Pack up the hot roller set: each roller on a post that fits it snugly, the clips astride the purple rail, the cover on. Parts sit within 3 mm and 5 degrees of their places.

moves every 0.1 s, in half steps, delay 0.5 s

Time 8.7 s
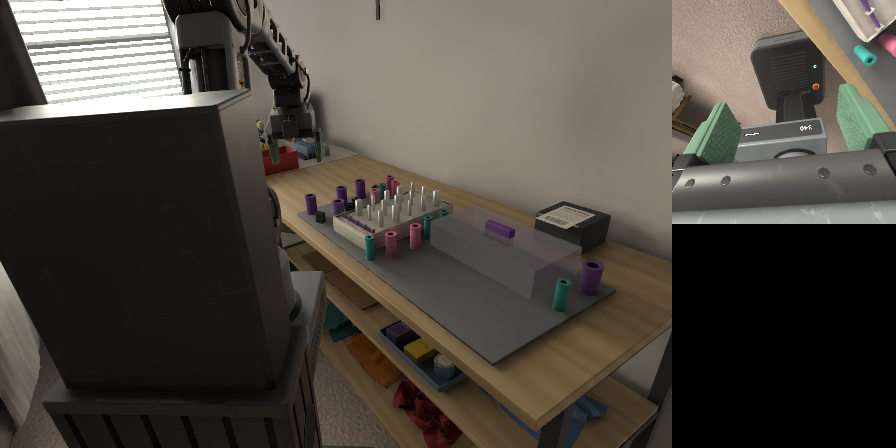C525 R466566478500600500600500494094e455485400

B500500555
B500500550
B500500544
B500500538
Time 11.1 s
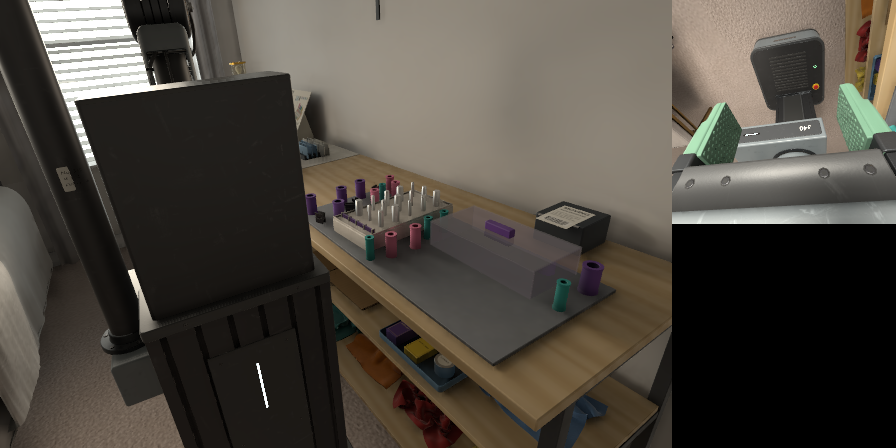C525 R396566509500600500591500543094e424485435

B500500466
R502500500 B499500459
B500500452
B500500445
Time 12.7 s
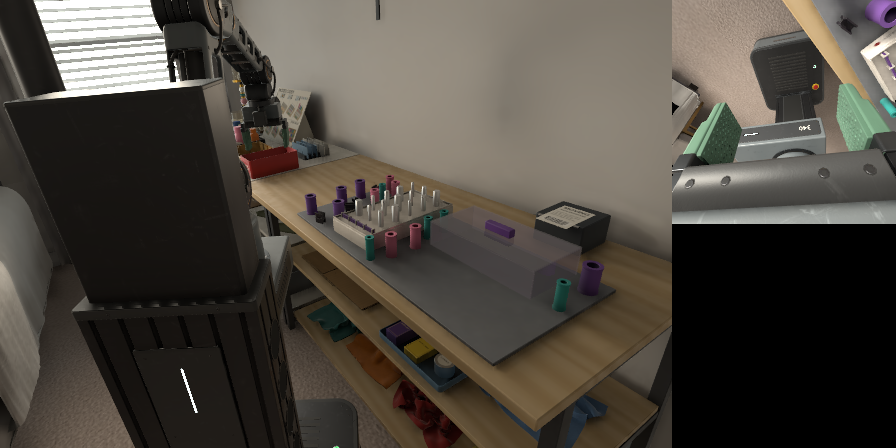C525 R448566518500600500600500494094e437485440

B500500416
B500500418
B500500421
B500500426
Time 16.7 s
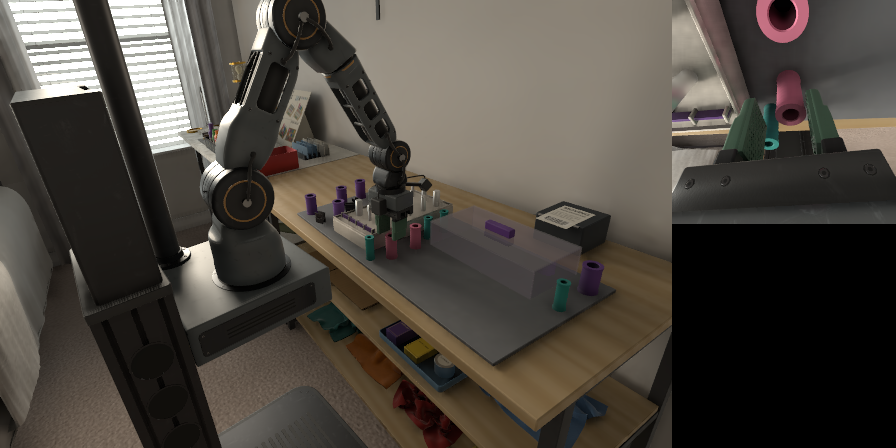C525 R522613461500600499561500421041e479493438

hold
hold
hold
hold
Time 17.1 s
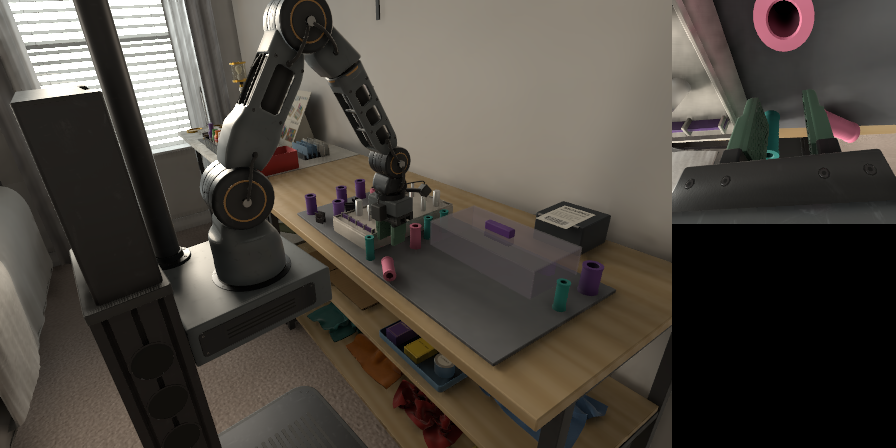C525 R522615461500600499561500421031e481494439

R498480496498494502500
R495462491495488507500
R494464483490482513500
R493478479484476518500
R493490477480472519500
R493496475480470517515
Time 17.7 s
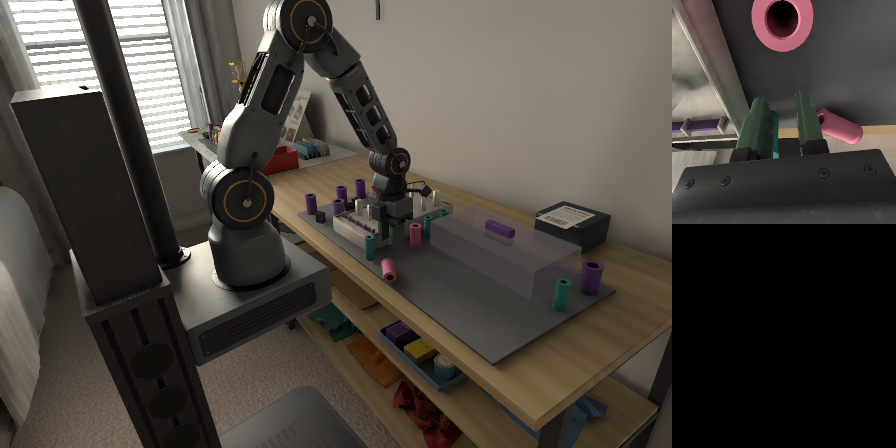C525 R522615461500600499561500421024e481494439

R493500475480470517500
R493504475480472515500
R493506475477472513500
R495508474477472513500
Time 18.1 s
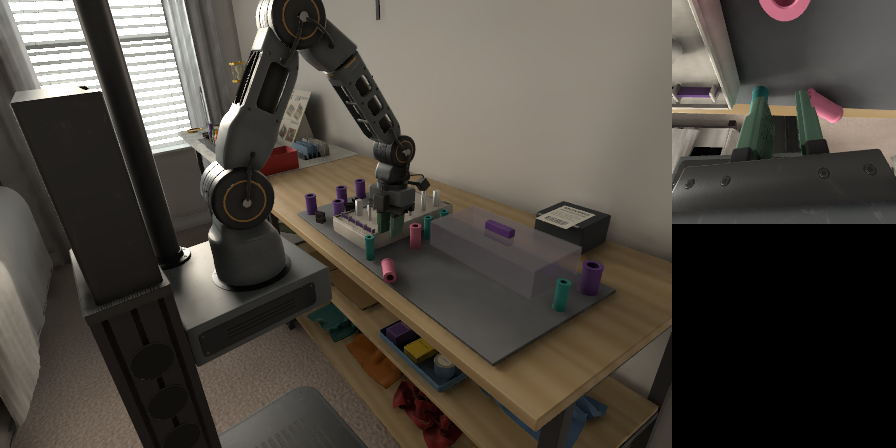C525 R521608457491599490572500431024e479493437

R495508474477472513500
R495508474477472511500
R497508474475470509500
R497508474475470507500
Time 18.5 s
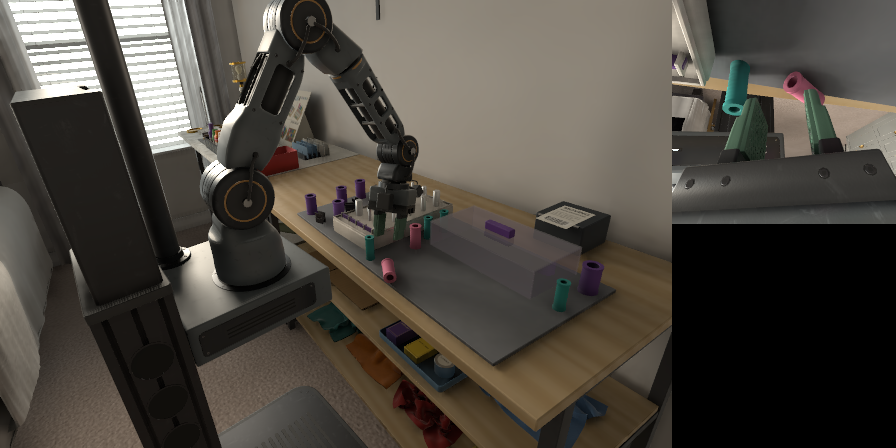C525 R519609452484595473585499447039e481494439

R497506476474472505500
R497506476476472505500
R497506478478476505500
R498506482480480502500
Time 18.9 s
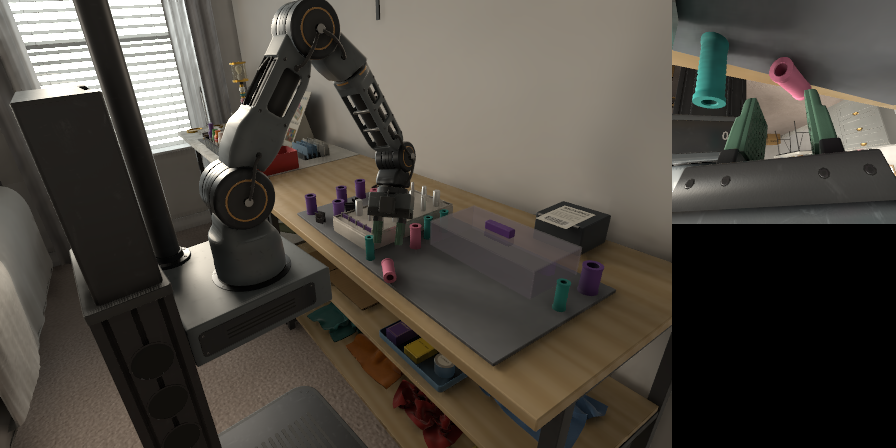C525 R518610447484587454594500466039e484497443

R499504488486486500500
R499502492492490501500
hold
hold
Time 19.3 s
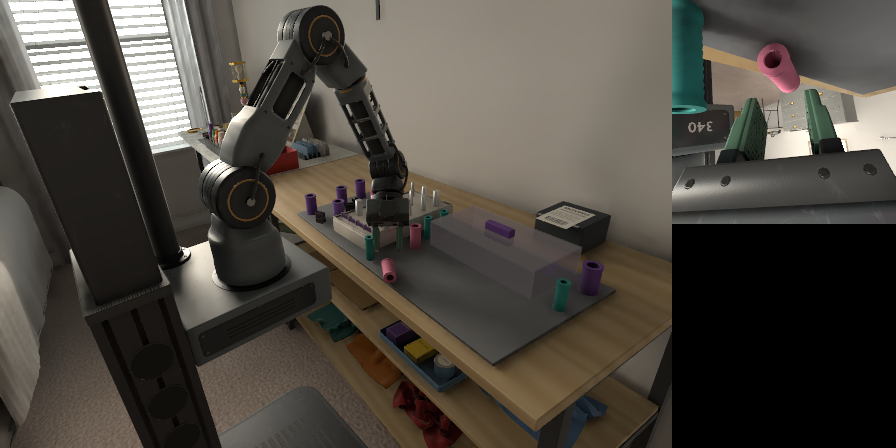C525 R517612442492577437599500487039e486500447

hold
R500506500498500500500
R500512500
R500520500
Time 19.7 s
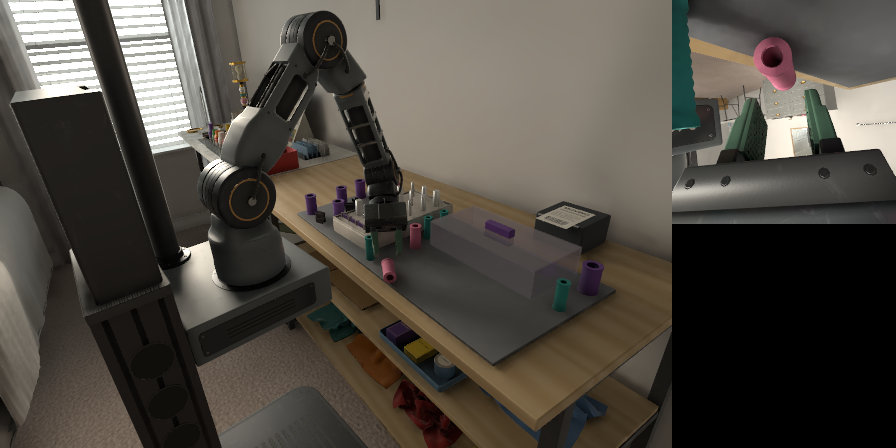C525 R517612439497571430600500496039e487502450

R500528500
R500532500
R500532500
R500524500
R500524502498500498496
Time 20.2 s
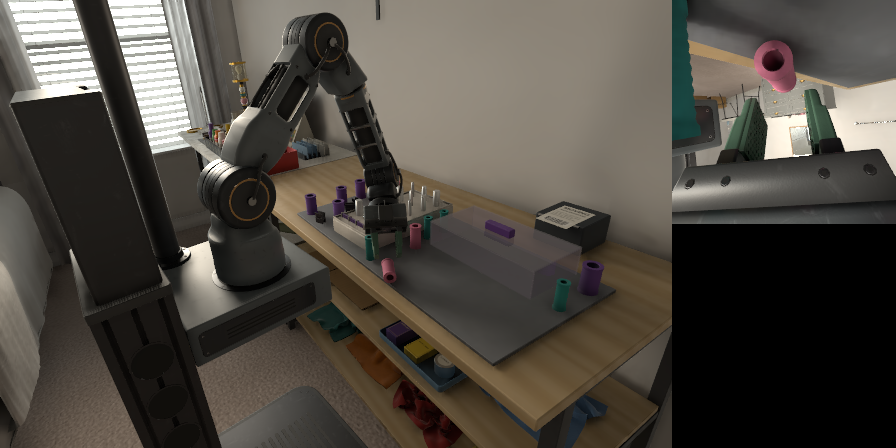C525 R517614439497570429600500496039e488503451

R502520502
hold
R500516500
hold
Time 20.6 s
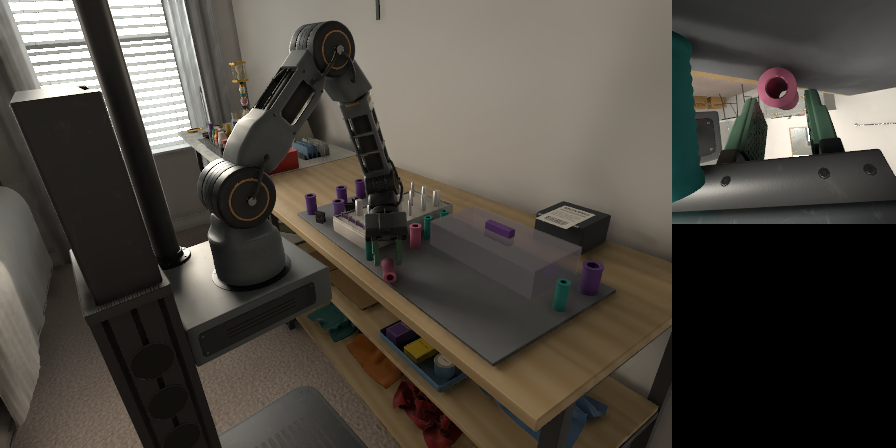C525 R517619439497571430600501496039e491506453

R500514500487504494496
hold
R500512500487504492496
hold
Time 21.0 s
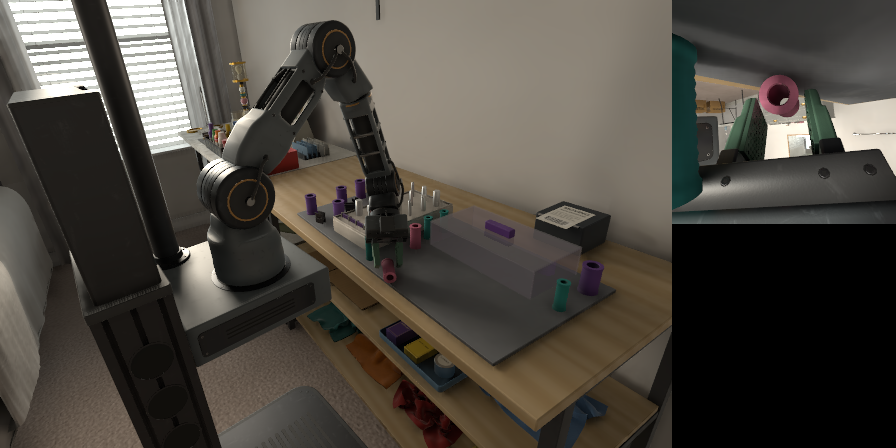C525 R517620439496574433600503498039e491506452

R500512502487502494496
hold
R500512502487502494496
hold
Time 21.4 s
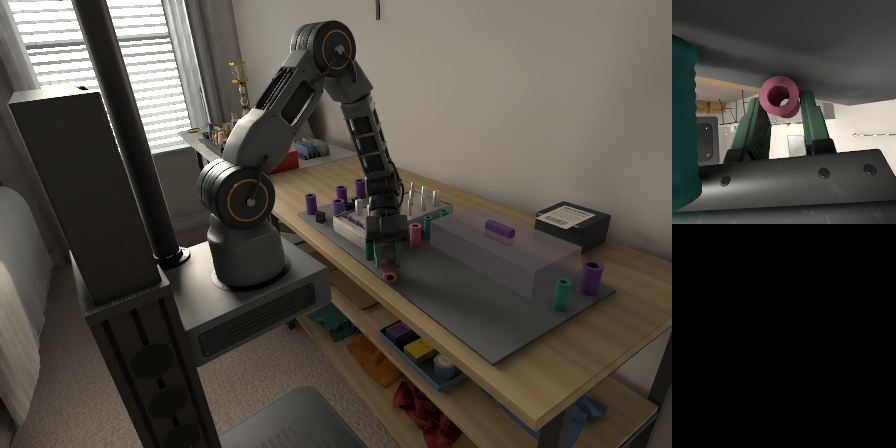C525 R517620439496574433600503498031e491506452

hold
R502494504497504492500
R507476505505504491500
R509466507519502494500
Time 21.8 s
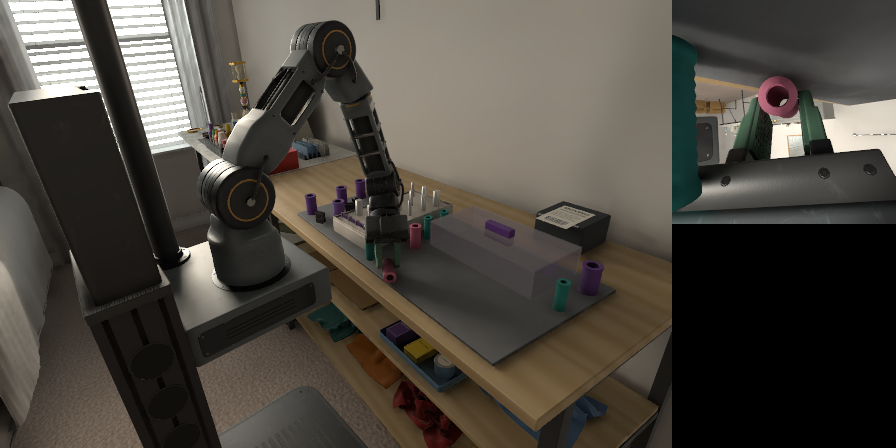C525 R517620439496574433600503498028e491506452

R511470507536500498500
R515480508542500499500
R517486508542500499500
R517490508540500497500
R515494508540500497500
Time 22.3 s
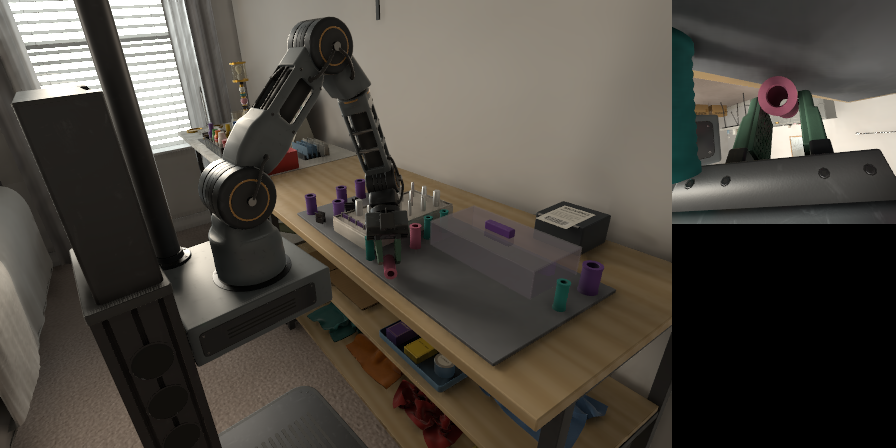C525 R518617440498576435600499497028e489505451

R513496510542500497500
R513496508542500497500
R515496508540500497500
R515496508540500497500
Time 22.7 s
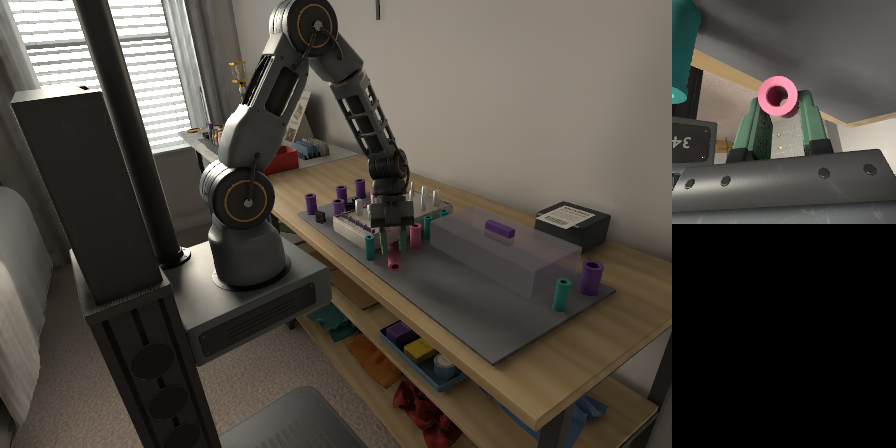C525 R521613442499591460600499496028e483496441

R515498508540500497500
R517496508540498497500
R517496510542498497500
R515496510542500497500
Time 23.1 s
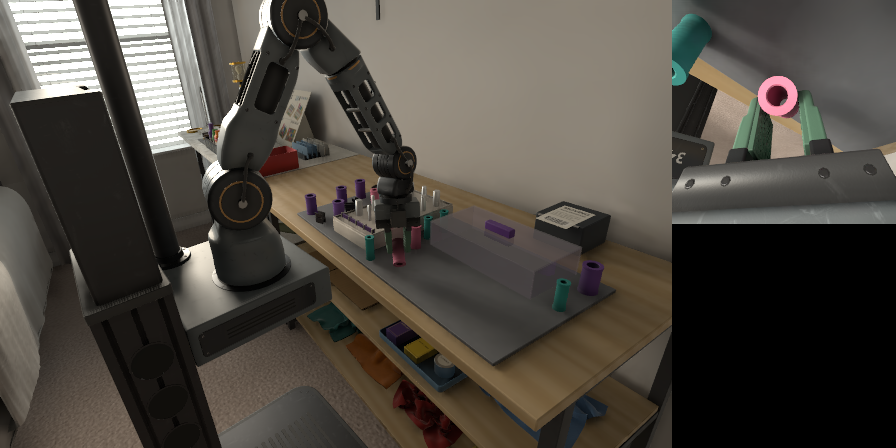C525 R524612443501599488600498496028e480492433

R515498508542500497500
R515500508542500497500
R517502510542500497500
R517506508540498497500
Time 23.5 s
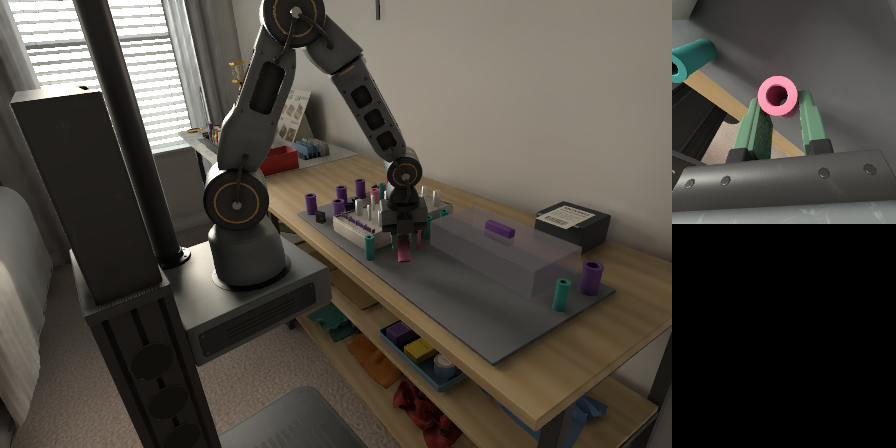C525 R527611445503599516600498496028e480492428

R515510506536498496500
R513516504530500496500
R508522503520500498500
R504524501510500499500
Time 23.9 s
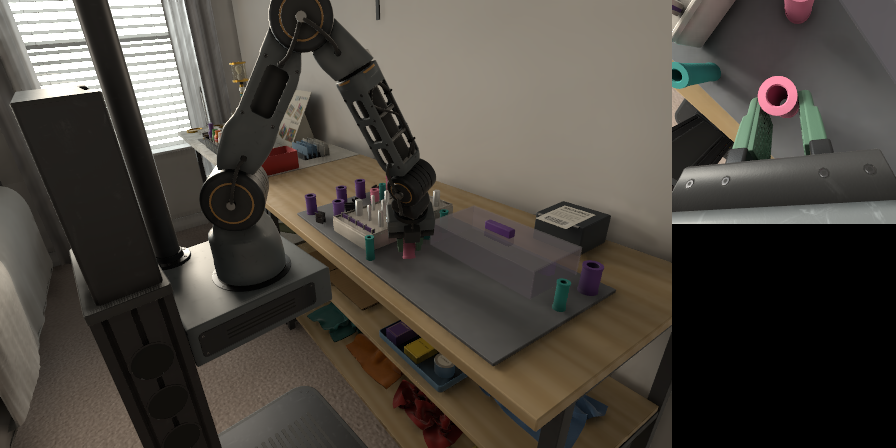C525 R531611447505589545600497495028e484493422

R500516500504500500500
hold
hold
hold
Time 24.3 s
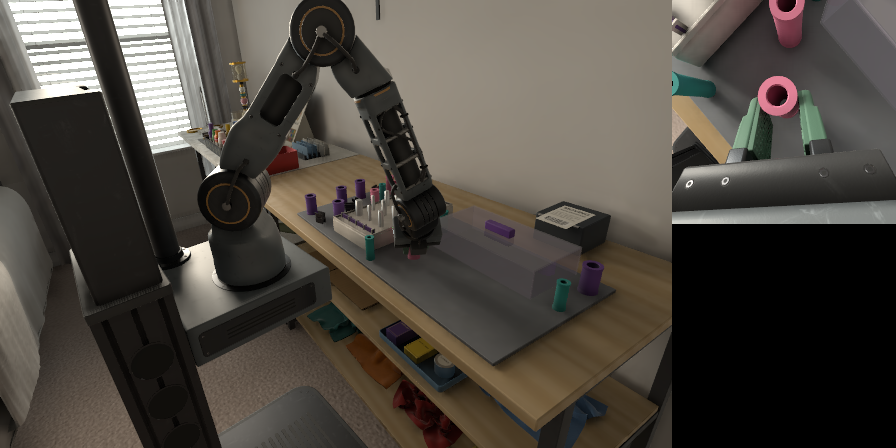C525 R534614448506576565600496495028e493499418

R502500498510500503500
R503500494519500506500
R503502494517500506500
R500506498
R498508502
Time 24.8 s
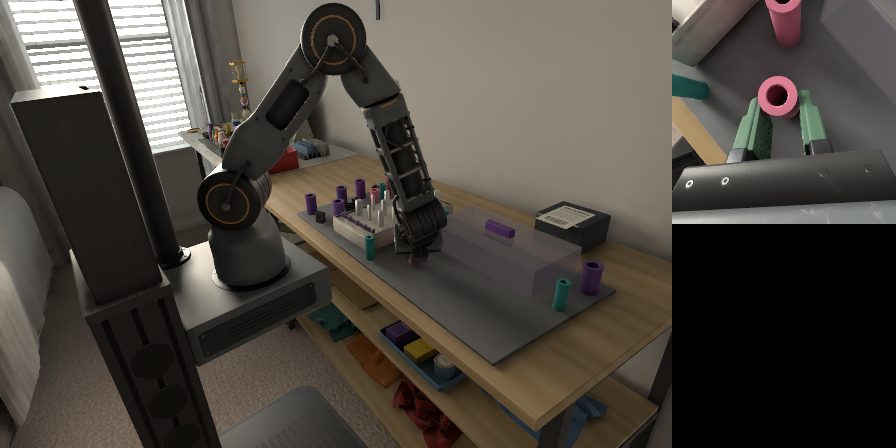C525 R534616448506574567600496495028e497502417

R498510500
R500506500
hold
hold
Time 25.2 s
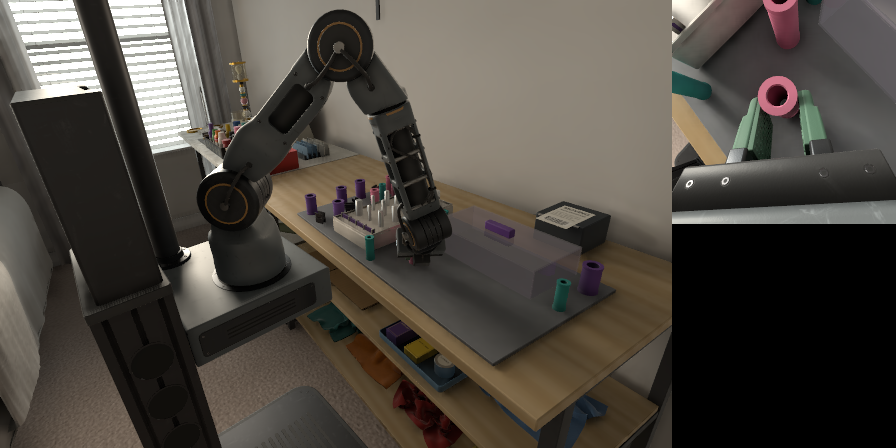C525 R534617447504568573600500494028e500505414

R500502500500500500513
hold
hold
hold
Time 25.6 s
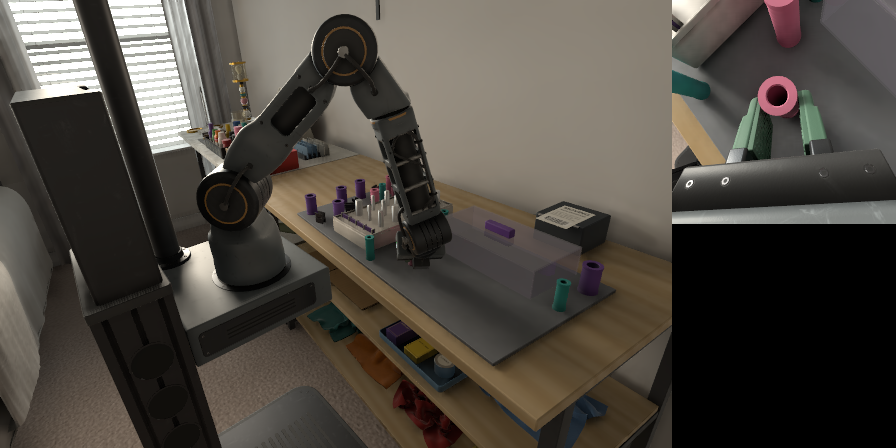C525 R534618447504567574600500495028e501506414

hold
hold
R500486500
R500460500
R500432500496500499500
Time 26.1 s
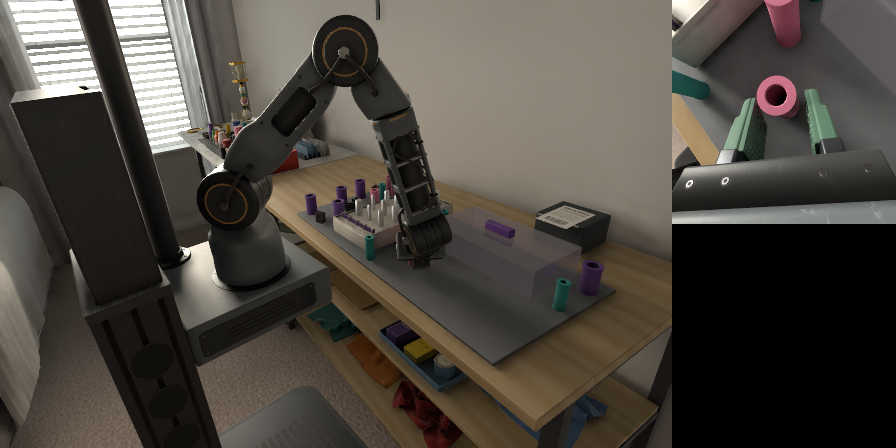C525 R534618447504567574600500495041e501506413

R502414502490502499500
R500420504480502502500
R500448504472502503500
R500478504466502504500
R502496504464504502500
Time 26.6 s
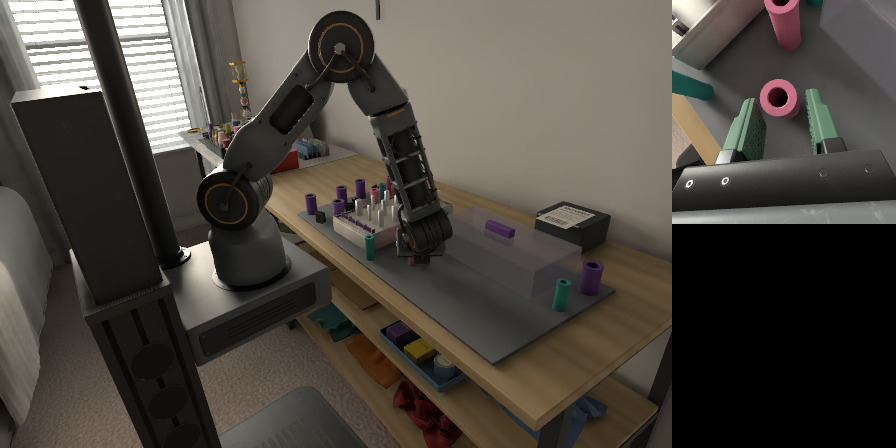C525 R534615447504567574600500495041e498504414

R502508504464504502500
R500516502464504502500
R500520502464504504500
R500520502464504504500
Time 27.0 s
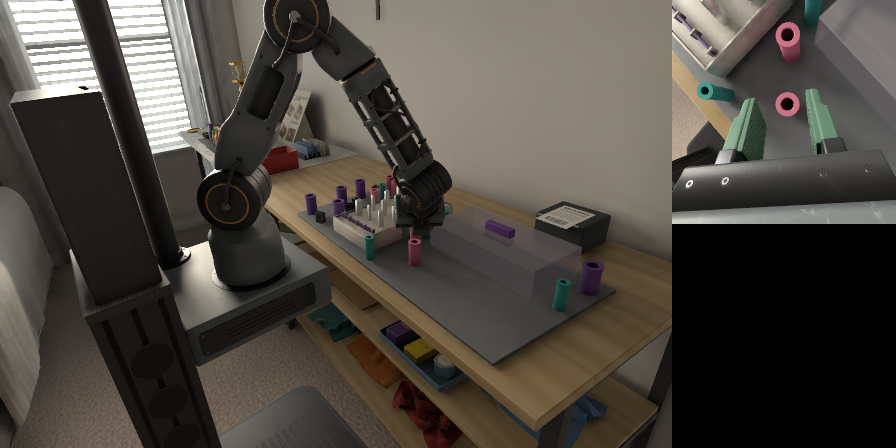C525 R534600448504576565600500493041e483493418

R500520502464502504500
R500522502464502504500
R500520502466504502500
R500516502470504502500
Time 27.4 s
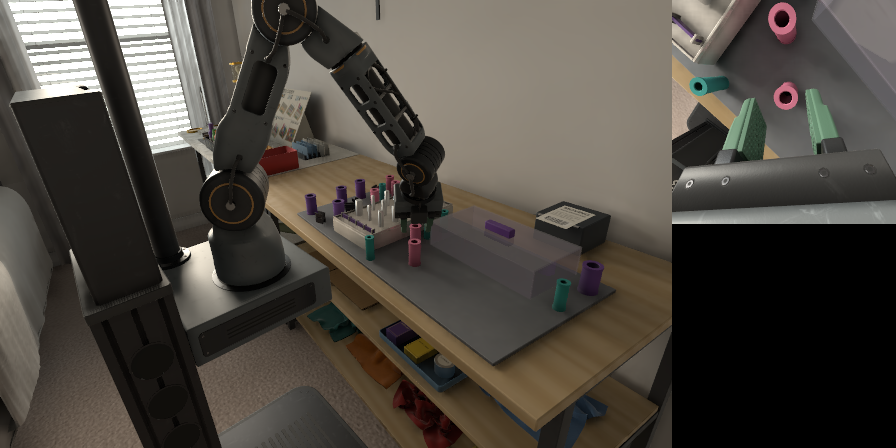C525 R534601448504590543600500491041e478490422

R500510502478502503500
R500508500484502502500
R500506500
R500502500496502500500
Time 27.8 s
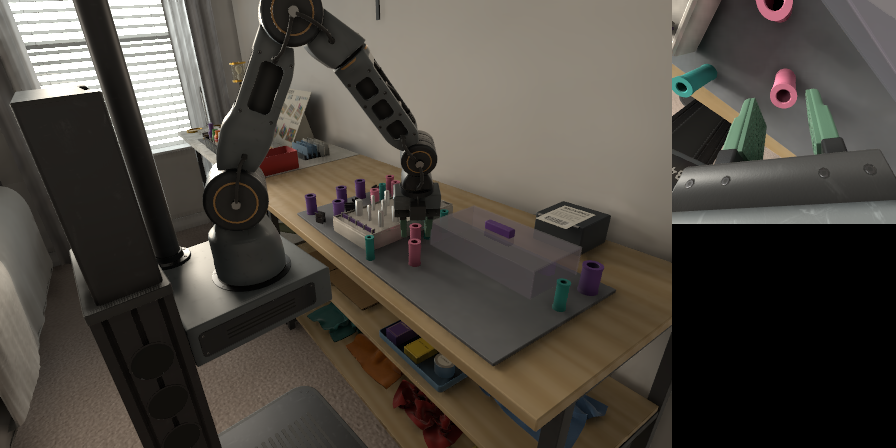C525 R534605449502598518599500489041e480492427

hold
hold
hold
R498508500502498502500
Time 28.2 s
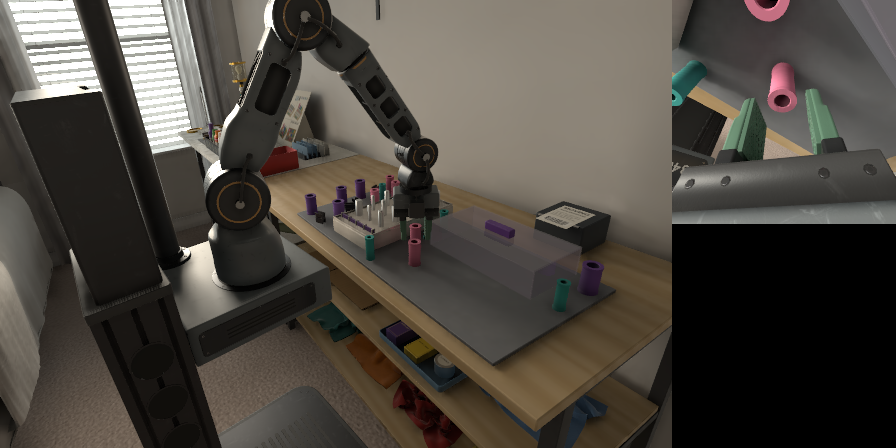C525 R534608449501600501599499487041e482493431

R496518500
R498540500
R498554500
R500534500
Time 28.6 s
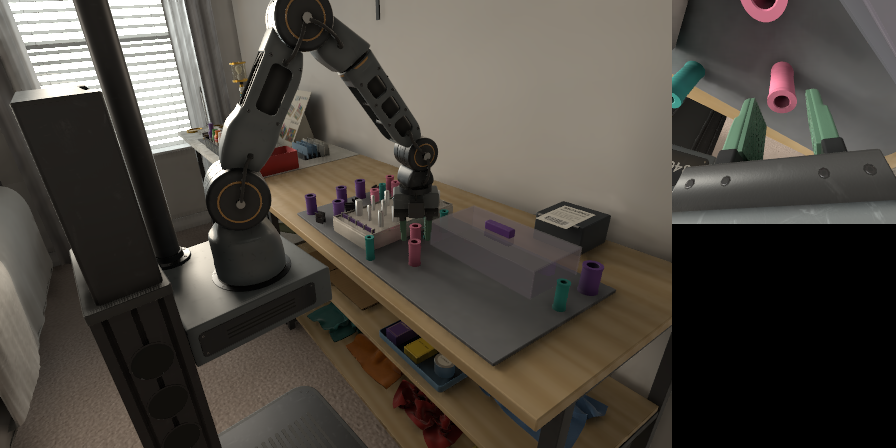C525 R534608449501600499599499486041e482493432

R500498500500500500482
hold
R500496500
hold
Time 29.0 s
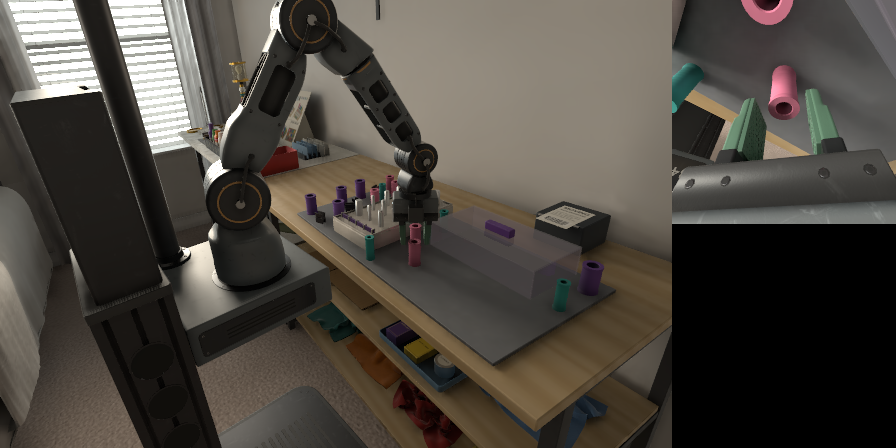C525 R534612449500600500599500487041e485495433

hold
hold
hold
hold
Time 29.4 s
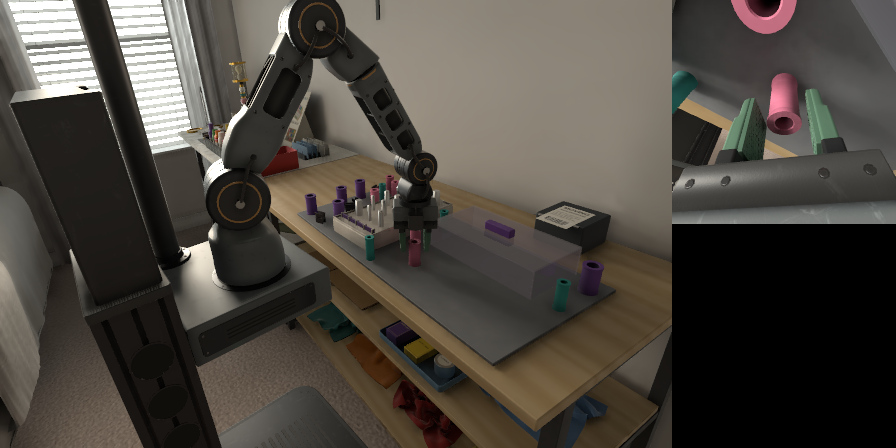C525 R534615449500600500599500487041e487497433

hold
R499474504
R494444513500502500494
R484422532500508500500
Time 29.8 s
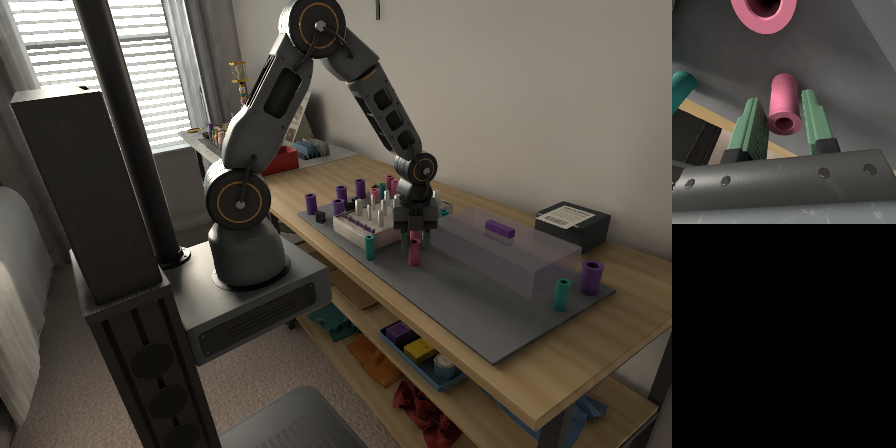C525 R534615449500600500599500487030e487497433

R474420554500512500500
R465432575500516500500
R459446588500520500500
R455460592500522500500
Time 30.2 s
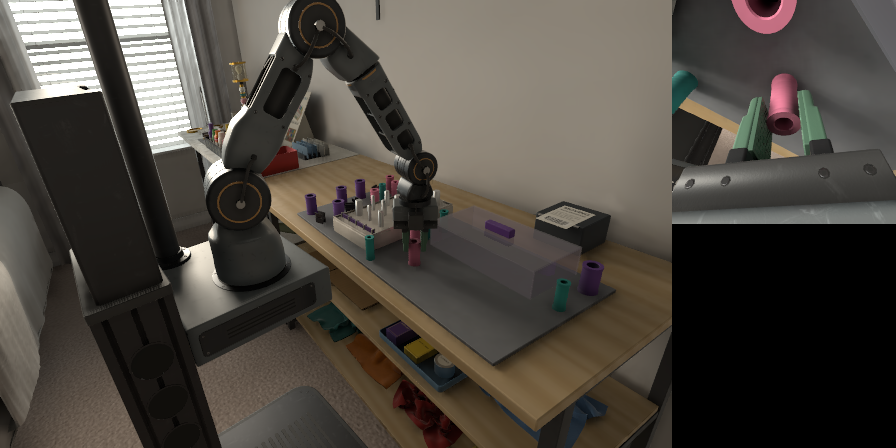C525 R534614450500600500599500487028e486496433

R457468590500520502500
R463480577500518502500
R473490560502514500500
R484502536502508500500
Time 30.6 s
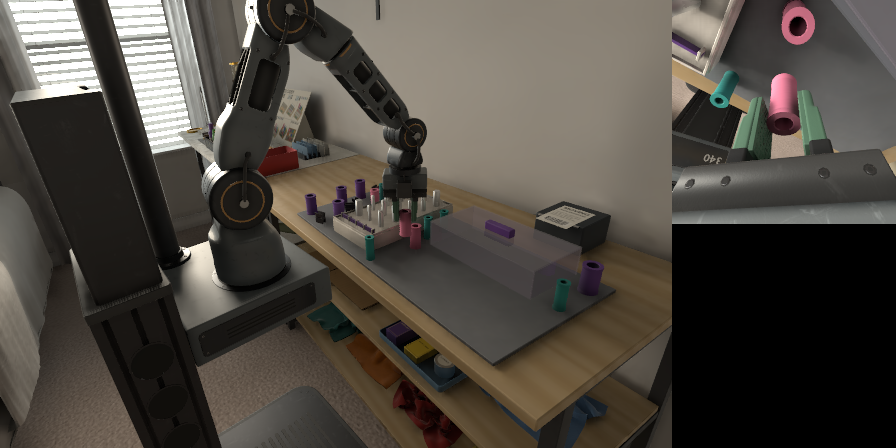C525 R529598460500600500598500479028e474490433

R494506515
R499506504
hold
hold
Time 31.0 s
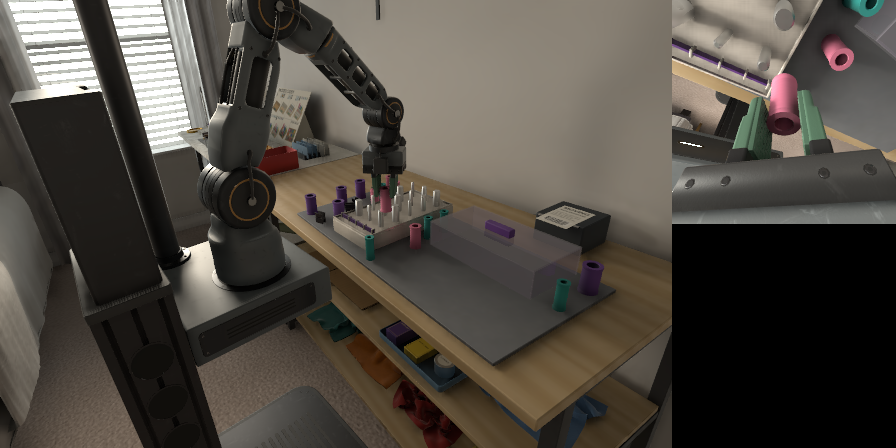C525 R520591478500600500594500465028e468488437

hold
R502506500500500502500
R502514500
R502518500
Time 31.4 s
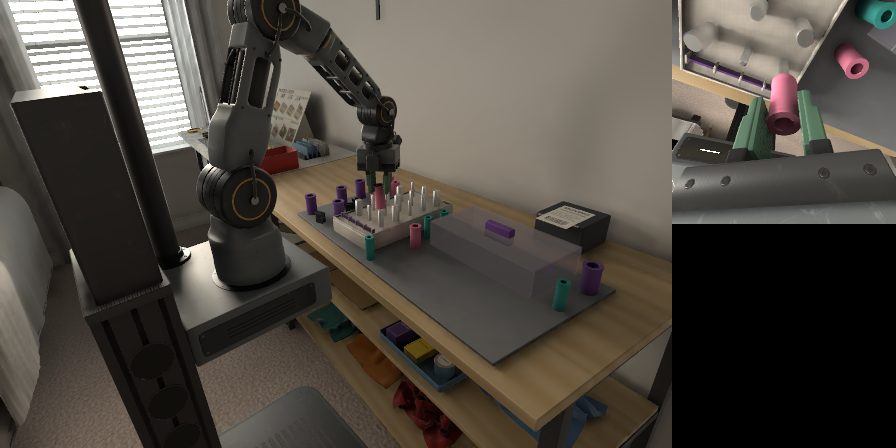C525 R518591482500600500592500462028e468489438

R500522500
R500530500
R500538500
R500542500
R498540500
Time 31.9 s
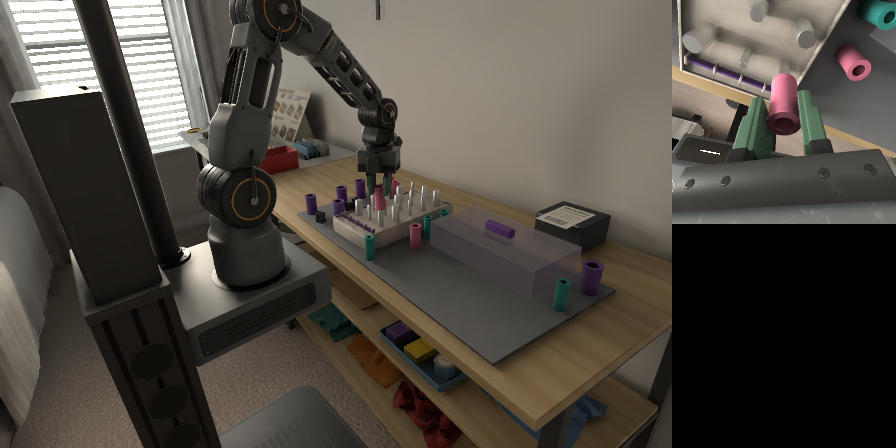C525 R518593483499600501592501462028e469489439

R498530500
R500516500
R500506498
hold
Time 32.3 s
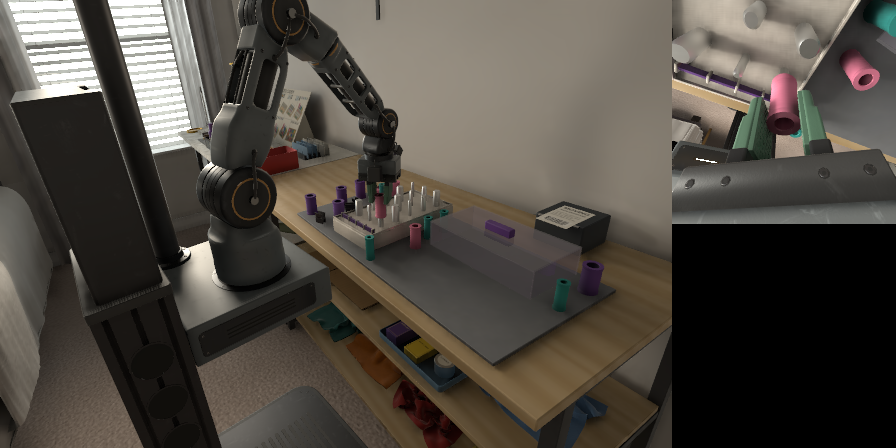C525 R518599483499600501592501462028e472491442

hold
R500502500500500500510
R500502500500500500507
hold
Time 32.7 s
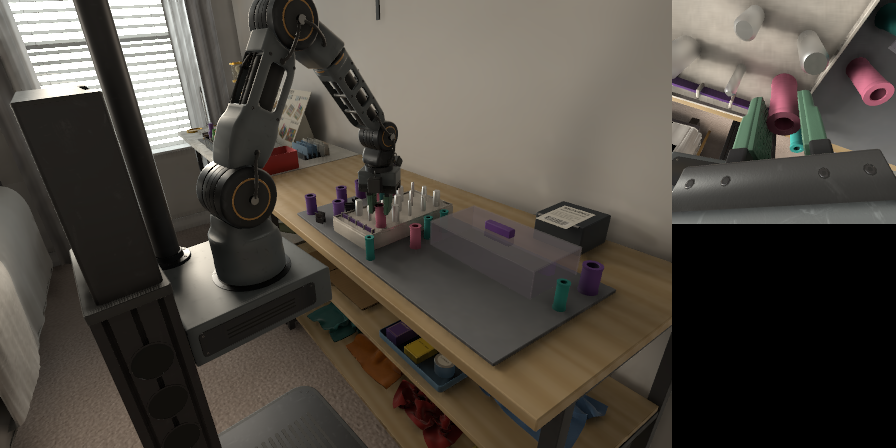C525 R518605483499600500592501462028e475493445

hold
hold
hold
R500486500
R500462500
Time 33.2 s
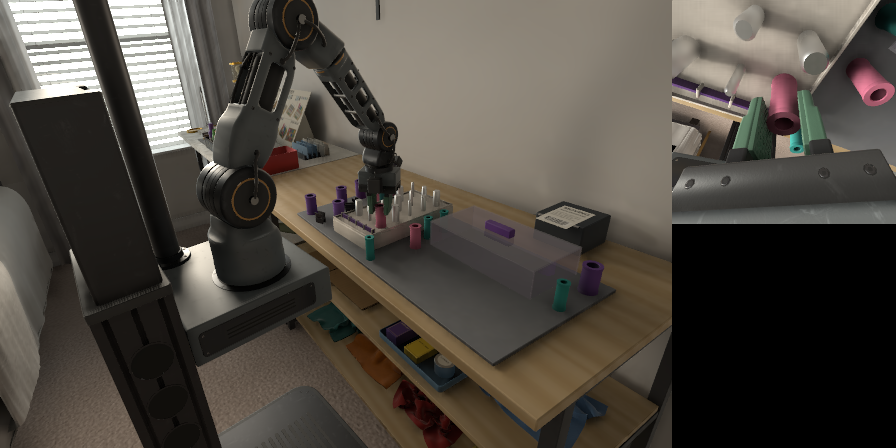C525 R518605483499600501592501462032e475493444

R499438492
R494426481
R485452462
R474504439498502500500
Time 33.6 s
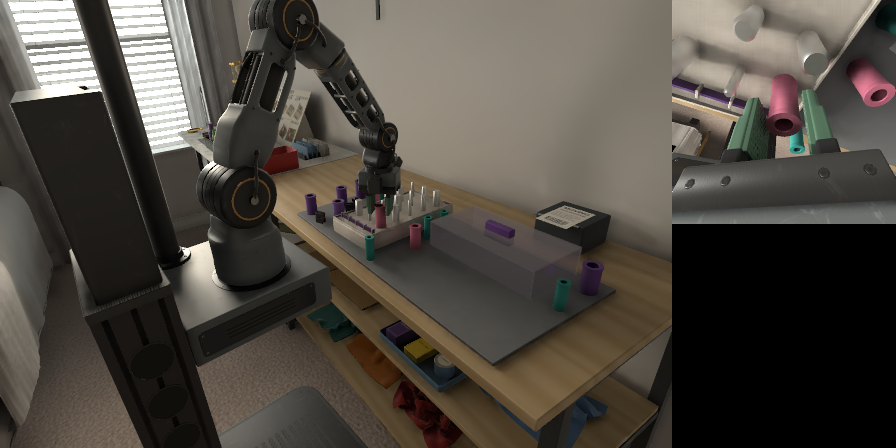C525 R518605483499600501592501462035e475493445

R471548427
R471562429
R472558439
R478548450
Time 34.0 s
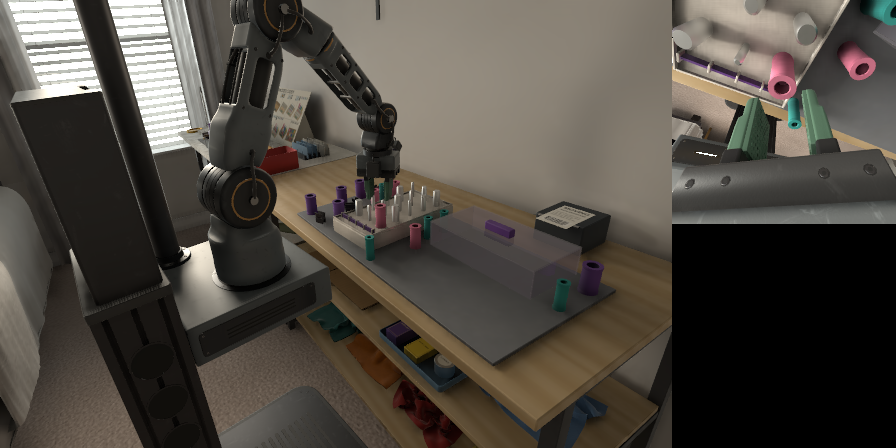C525 R517593480500600501592501462035e469489439

R486532466
R494518481
R497508492
hold
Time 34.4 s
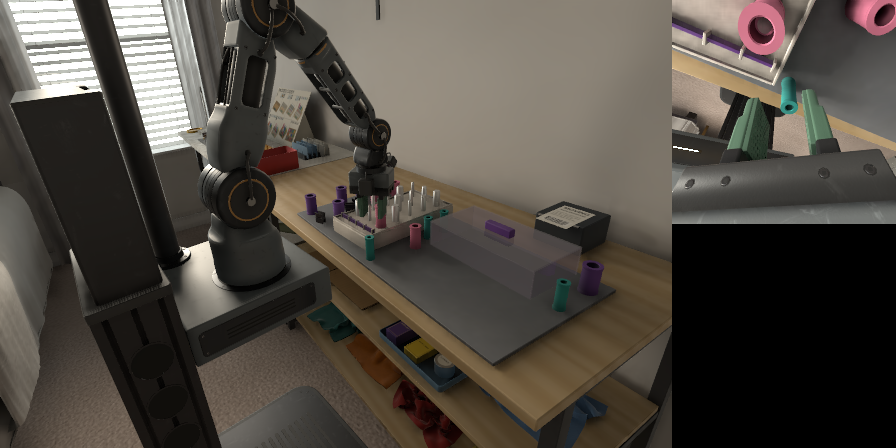C525 R511602466499600500592501461035e466487434

hold
hold
R500506500500500498500
R500516500
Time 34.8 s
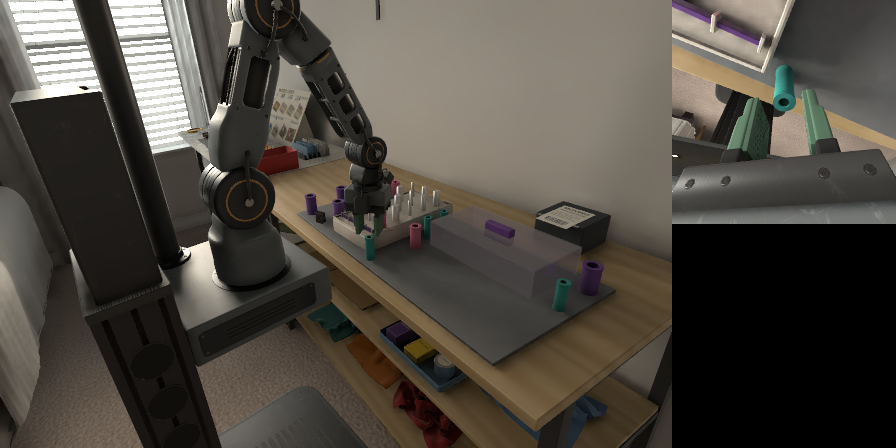C525 R509608459500600500592500461035e468488434

R500536500
R502546500500498500500
hold
R500504498500500500483
hold
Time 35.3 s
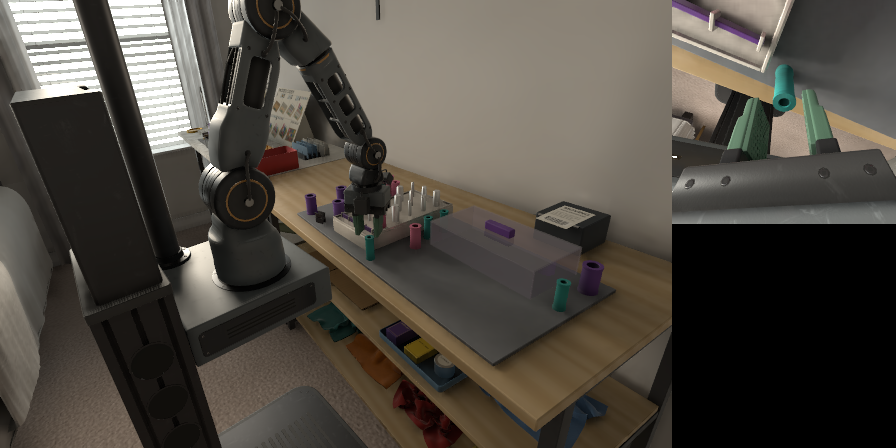C525 R508608459500600500592500461035e469488434

hold
hold
hold
hold
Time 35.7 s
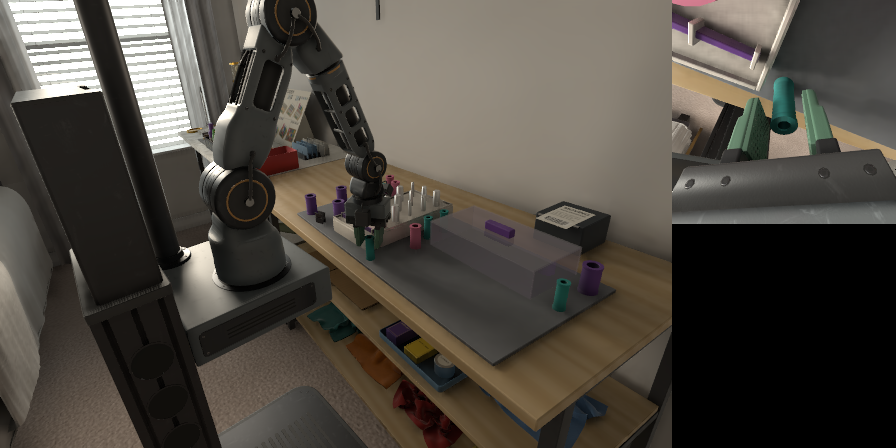C525 R509616459500600500592500462035e475491438

R500500502500500500494
hold
R500500500
hold
